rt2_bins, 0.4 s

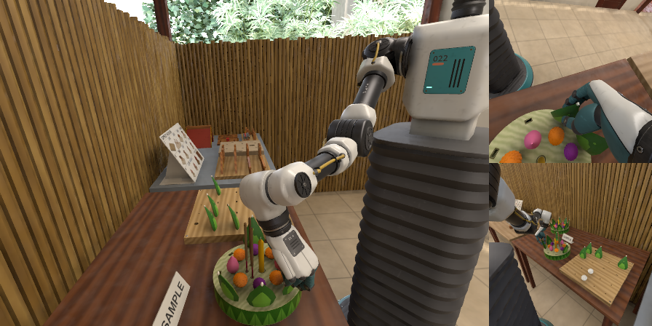R 537 -116 74, -17 -27 -95, 0 96 -27, 9, tips 16 34 125, 25 56 126, 6 58 126, -10 43 56, -22 42 51. Base. Camera 888 131 493, -62 -71 -33, -74 67 -4

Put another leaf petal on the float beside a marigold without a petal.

0 128 128 121 128 128 128 255 128 128 128 128 128 128 128 128 128 128 128 128 128 128 128 128 128 128
